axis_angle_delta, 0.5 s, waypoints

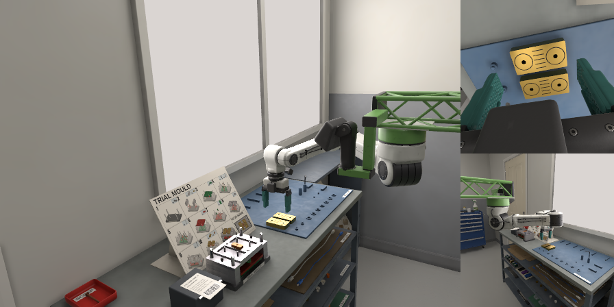R 786 22 101, 0 0 -100, 100 -3 0, 94. Base. Camera 116 1240 717, 57 -78 -26, -81 -58 -6

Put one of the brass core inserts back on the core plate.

position: 0.2 -0.8 -7.1; rotation: -0.47 -0.02 0.88 1.1
base: 0.0 0.0 0.0
